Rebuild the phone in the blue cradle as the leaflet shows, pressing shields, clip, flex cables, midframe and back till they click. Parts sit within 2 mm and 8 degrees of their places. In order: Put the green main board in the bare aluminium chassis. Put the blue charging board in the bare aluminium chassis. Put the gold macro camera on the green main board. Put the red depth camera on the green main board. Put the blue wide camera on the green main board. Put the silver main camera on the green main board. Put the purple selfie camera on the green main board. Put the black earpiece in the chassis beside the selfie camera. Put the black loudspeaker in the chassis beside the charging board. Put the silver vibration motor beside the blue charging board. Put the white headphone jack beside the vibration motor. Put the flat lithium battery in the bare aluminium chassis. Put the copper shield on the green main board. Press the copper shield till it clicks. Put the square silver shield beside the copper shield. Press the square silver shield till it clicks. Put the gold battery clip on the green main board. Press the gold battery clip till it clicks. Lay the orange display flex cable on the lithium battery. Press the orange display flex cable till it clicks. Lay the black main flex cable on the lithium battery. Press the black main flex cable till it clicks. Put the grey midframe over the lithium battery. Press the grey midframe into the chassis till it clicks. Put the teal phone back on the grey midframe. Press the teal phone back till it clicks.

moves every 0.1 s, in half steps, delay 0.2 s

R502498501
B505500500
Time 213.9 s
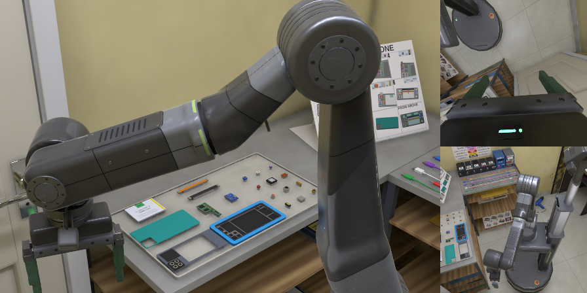C529 R453656415500600500405500468110e536556404

R502500501 B518500500
B534500500
B544500500
B545500500
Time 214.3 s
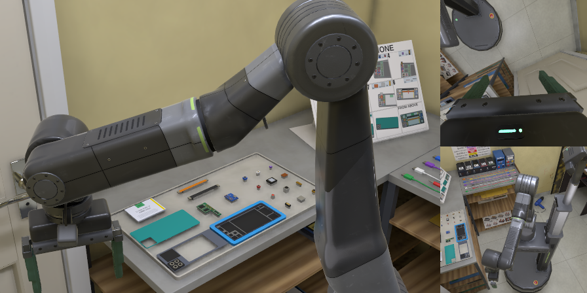C529 R451655421500600501405500468110e533556411

B537500500
B521500500
hold
hold
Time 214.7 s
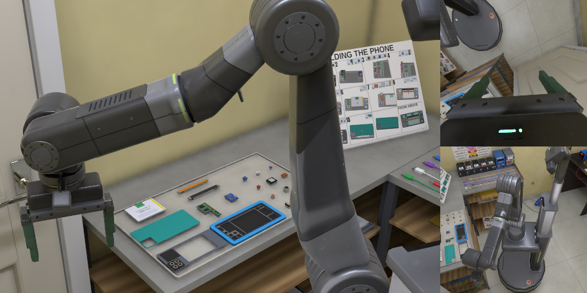C529 R445656438500600500405500468110e528556426

hold
hold
hold
hold
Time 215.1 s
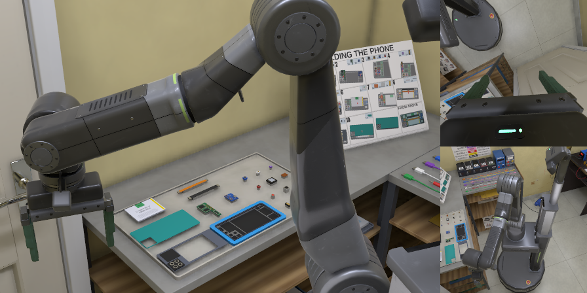C529 R446656437500600500405500468110e528556426

hold
R510502513500498500460
R520504527500498500460
R535510548500496500460
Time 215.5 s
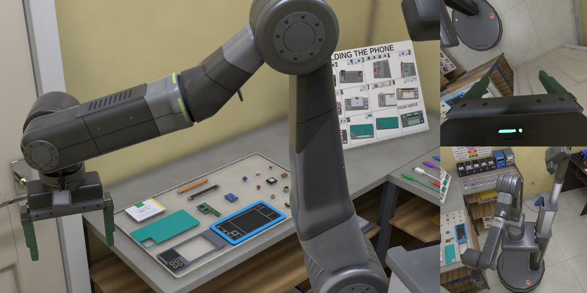C529 R446656437500600500405500468110e528556426

R549514568500492500460
R558516582500490500460
R559518585500490500460
R560518583500490500460
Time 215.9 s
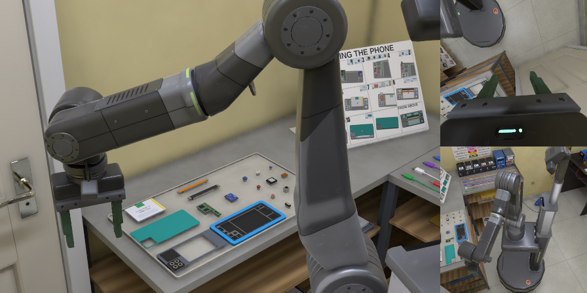C529 R454658449500600500407500464070e532555429

R560518583502490501477
R560518583502490501500
R560518583500490500500
R559518585501490498500
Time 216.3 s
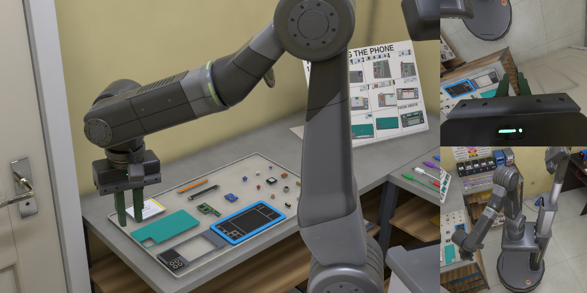C529 R468663470500600500410499456019e537554434

R559518585503490499500
R559518585502490501500
R560518583500492500500
R560518583501492498500
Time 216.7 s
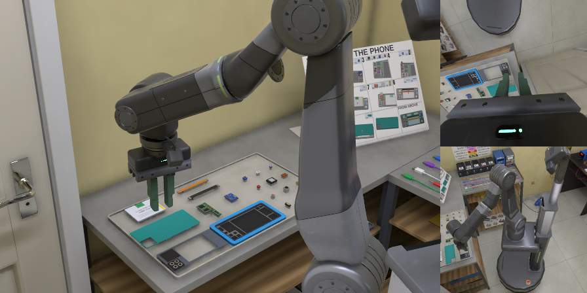C529 R481667488500600499414499449019e538555439

R559518585503490499500
R559518585503490499500
R557518584502490501500
R557518584502490501500
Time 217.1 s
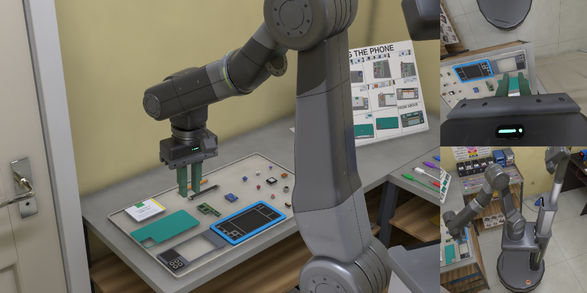C529 R494672507500600499418500443019e536556447

R560518583501490498500
R556518582501490498500
R552516576501492498500
R539512554503494499500
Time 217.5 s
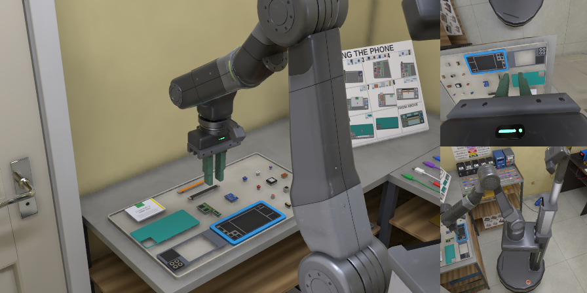C529 R506676525500600499422499437019e535559459

R524506533502496501500
R512502513
hold
hold
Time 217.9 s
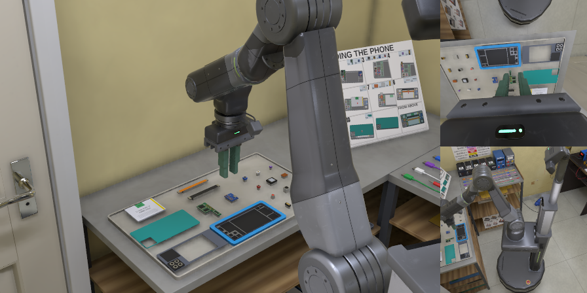C529 R512678534499600500424499435019e535561465

hold
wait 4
R501498498
R501498496
hold
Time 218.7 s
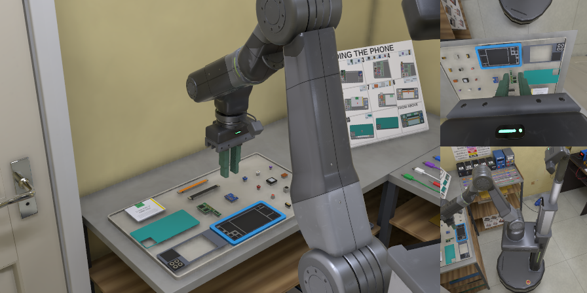C529 R512678534500600500424500435019e535561465

hold
R501498498
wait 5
R499510504
R496528511
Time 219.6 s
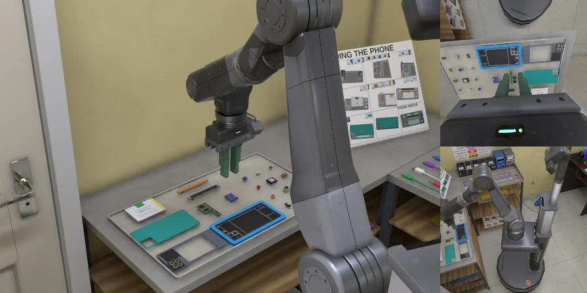C529 R512677533500600500424500435019e535561465

R489554524
R485576533
R483588538
R482590540
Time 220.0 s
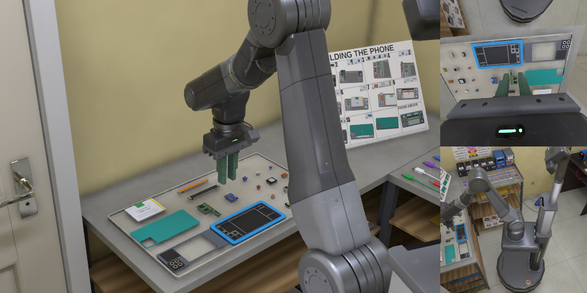C529 R510689538500600500424500435019e530567474

R481588538
R483582534
R488560525502502501500
R494534515
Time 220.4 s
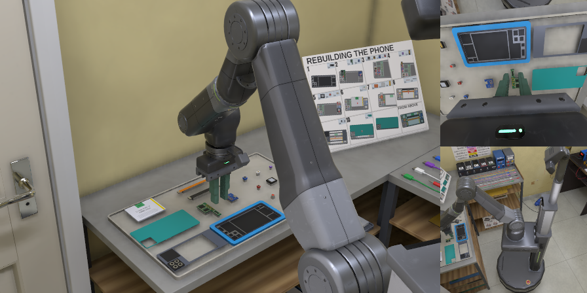C529 R506708547500600499424500435019e521579489

R498514506
R500502500500500500500
hold
hold
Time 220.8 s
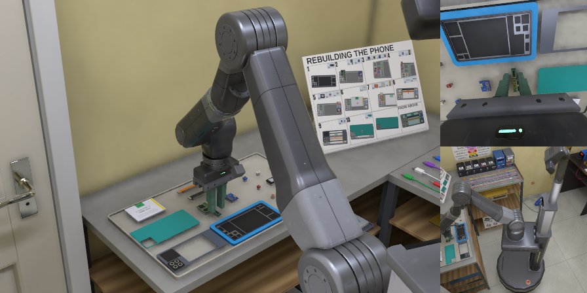C529 R505713549500600500424500436019e519583493

hold
R501506498
R501514498
R500514500
R501508498
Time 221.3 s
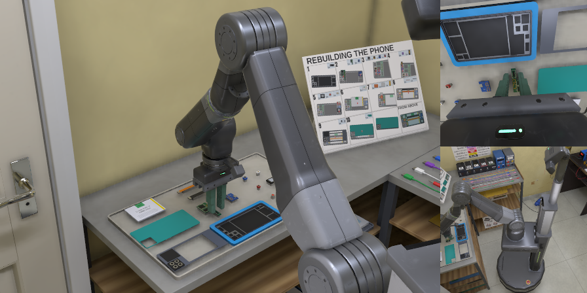C529 R505715549500600500424500436019e519584493

R501502498
hold
R501498498500500500490
hold
hold
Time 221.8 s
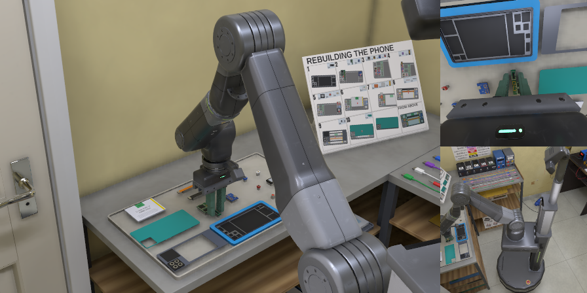C529 R504716549500600500424500436019e519584494

hold
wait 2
R501494498
R503488497
R508482490
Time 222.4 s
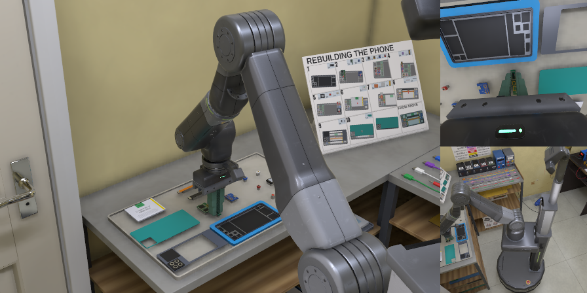C529 R504716549500600500424500436010e519584494

R517480479
R533482459
R546488443
R552496437
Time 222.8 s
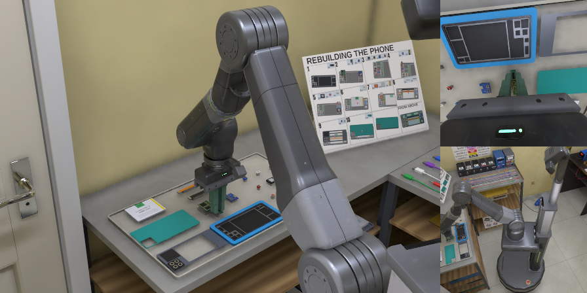C529 R507712546500600500424500436010e522580490

R550506438
R538516452
R524518471
R512512485
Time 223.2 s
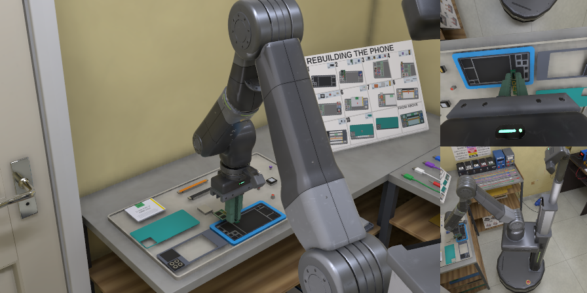C529 R518713533500600500424500436010e526575486

hold
hold
hold
hold
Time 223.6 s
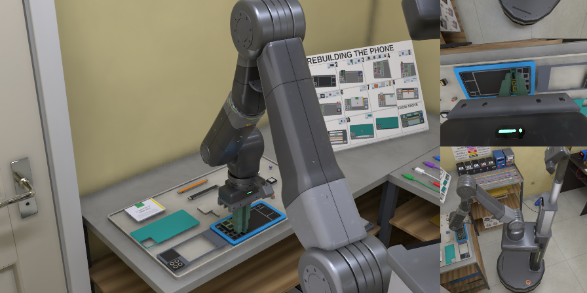C529 R520715531500600500424500436010e526575486

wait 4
R499502497
R499506497
R501508498
R501504498502498501506
hold
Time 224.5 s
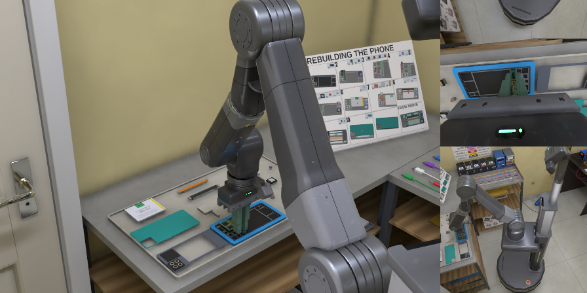C529 R519716530500600500424500436010e525576487

hold
hold
hold
hold
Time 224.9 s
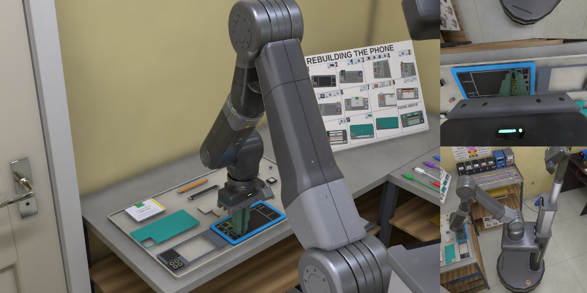C529 R519716530500600500424500435015e525576487

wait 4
R501494498
R502490501
R500482506500492500500
R498478516500478500523
